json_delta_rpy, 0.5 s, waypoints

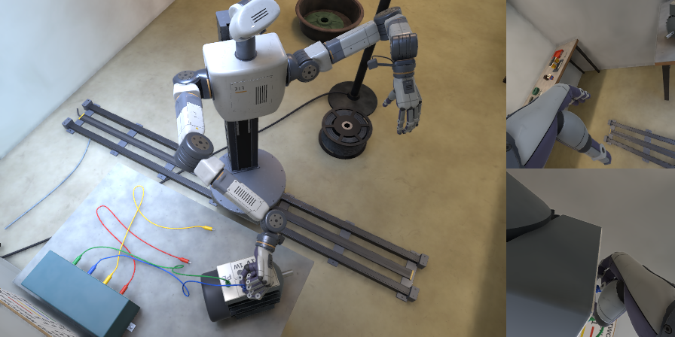R 800 -202 215, 30 -88 -36, 96 28 11, 1, tips 16 35 106, 19 57 107, 7 45 63, -10 43 56, -22 42 51. L 427 402 388, 0 0 -100, -100 0 0, 96, tips 15 12 123, 21 -106 124, 4 -106 125, -13 -107 122, -28 -104 102. Base. Camera 1047 -225 1289, -51 13 -85, 25 97 -1

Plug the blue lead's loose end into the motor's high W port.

{"right": {"position": {"x": 0.3, "y": 0.0, "z": -2.8}, "rotation": {"roll": 0.0, "pitch": 0.9, "yaw": 0.2}, "grip": 0.00, "thumb": {"thumb_x": 3.8, "thumb_y": 13.7, "thumb_z": -7.8}, "index": {"index_x": 3.2, "index_y": -14.0, "index_z": -8.4}, "middle": {"middle_x": 0.0, "middle_y": -0.1, "middle_z": 0.1}, "ring": {"ring_x": -0.2, "ring_y": -0.3, "ring_z": 0.1}, "little": {"little_x": 0.4, "little_y": 0.0, "little_z": 0.0}}, "left": {"position": {"x": 2.5, "y": -0.7, "z": -0.5}, "rotation": {"roll": 0.0, "pitch": 0.1, "yaw": 0.0}}}
